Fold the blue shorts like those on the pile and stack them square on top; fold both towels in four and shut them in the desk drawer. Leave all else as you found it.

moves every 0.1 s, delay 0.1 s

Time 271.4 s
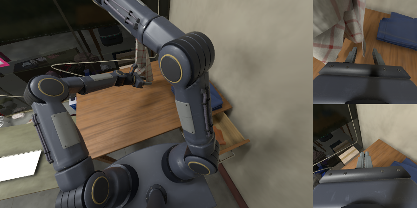C557 R480556407527553580595500468003e516539302 L487647391567557547557500418048e415572305 E483557

hold
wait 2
L500499499500500500460
L500498499500500500460
L500498499500500500469
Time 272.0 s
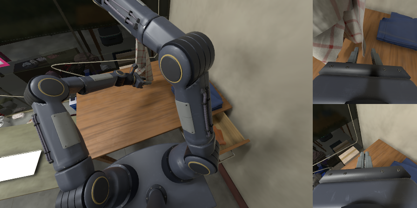C557 R480556407527553580595500468003e516539303 L487647391567557547558500418031e415572305 E483557

hold
hold
hold
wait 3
R501500498 L497499498500500501500
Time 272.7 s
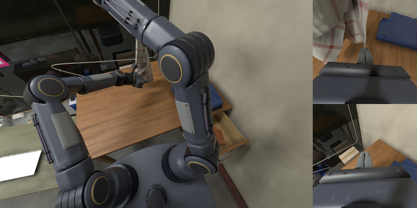C557 R480556407527553580595500468003e516539303 L487646391567557547558500418002e415572305 E483557

R501501498500499500500 L493497496499500502500
R501502497499498500500 L488495494499501503500
R502503496498497500500 L482493492498501503500
R502505496498496501500 L476492490497500504500e501483488
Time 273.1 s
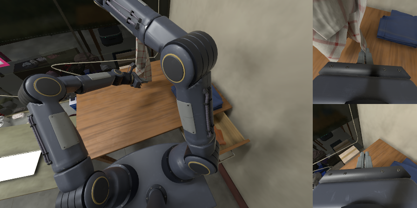C557 R480557406526554580595500470003e517539302 L483645390566560546557501418002e415569304 E483557

R502507496498495501500 L471489488497501506500
R503508495498495501500 L469488486497502507500
R502509494498494501500 L466487486497501507500
R502509493497494501500 L464487486497501508500
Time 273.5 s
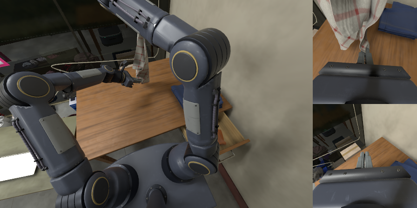C557 R481560405519557580597500477003e522537301 L470640384561567542556502417002e414561297 E483557

R503509493497494500500 L464486485497501508500
R503511494497493500500 L464485485496502508500
R503511494497493501500 L465485485496502508500
R503511494497493501500 L465485486497501509500
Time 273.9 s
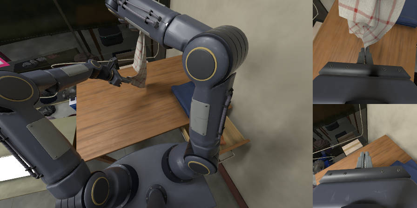C557 R482565403511560579599500487003e528534299 L454634378553576537554504416002e413553289 E483557

R502510493497493500500 L469486487497501508500
R502510494497494500500 L472485488497502508500
R502510494497494500500 L475486490498502508500
R503511494497494500500 L478486491498501507500
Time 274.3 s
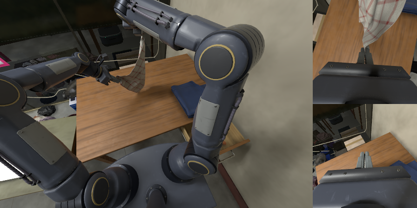C557 R483570401503564577600500496003e534533298 L441628373544583533551507414002e414548282 E483557

R503511493497494501500 L480485491498501507500
R503512494497494501500 L481484492498502507500
R503514493497493500500 L481482492498502508500
R503515493497493499500 L481481492498502508500
